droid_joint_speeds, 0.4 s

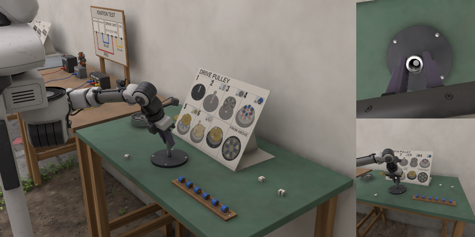R joints -77 83 82 136 -69 -92 112, 658 75 73, 39 9 -91, 21 -98 0, 23. Torso joints 627. Base. Camera 104 -1110 676, 42 83 -37, 89 -46 -4

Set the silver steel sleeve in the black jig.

[-0.03, -0.09, 0.20, 0.00, 0.20, 0.08, 0.00, 0.87, 0.000, 0.000, 0.000, 0.000]
